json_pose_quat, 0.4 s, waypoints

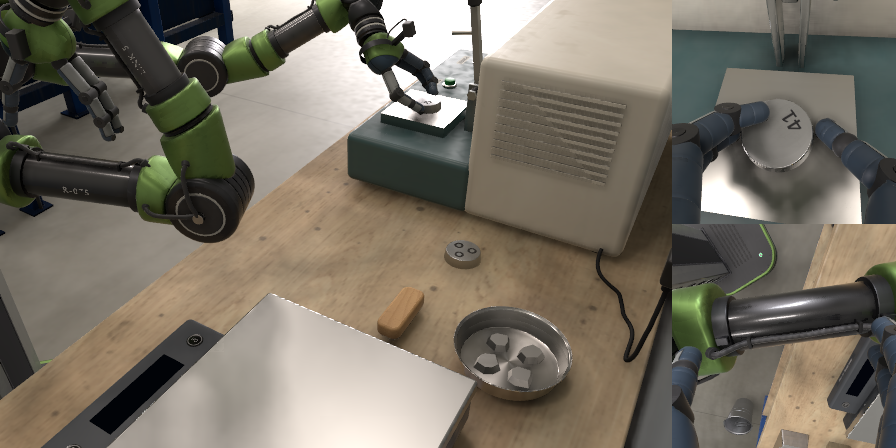R 250 -284 1181, -3 1 -100, 91 -41 -3, 126, tips 0 -75 146, 12 74 147, -12 74 147. L 850 -65 1052, 61 -43 -67, -66 -74 -13, 47, tips 0 34 145, 12 -19 143, -12 -42 147. Camera 444 -1104 1541, 17 80 -58, 97 -23 -2
{"right": {"position": [0.250, -0.284, 1.181], "rotation": [0.011, -0.838, -0.545, 0.008], "gripper": 0.126, "thumb": [0.000, -0.075, 0.146], "index": [0.012, 0.074, 0.147], "middle": [-0.012, 0.074, 0.147]}, "left": {"position": [0.850, -0.065, 1.052], "rotation": [0.089, 0.844, -0.350, 0.396], "gripper": 0.047, "thumb": [0.000, 0.034, 0.145], "index": [0.012, -0.019, 0.143], "middle": [-0.012, -0.042, 0.147]}}

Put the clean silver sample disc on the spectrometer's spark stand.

{"left": {"gripper": 0.069, "thumb": [0.000, 0.043, 0.145], "index": [0.012, -0.042, 0.146], "middle": [-0.012, -0.044, 0.146]}}
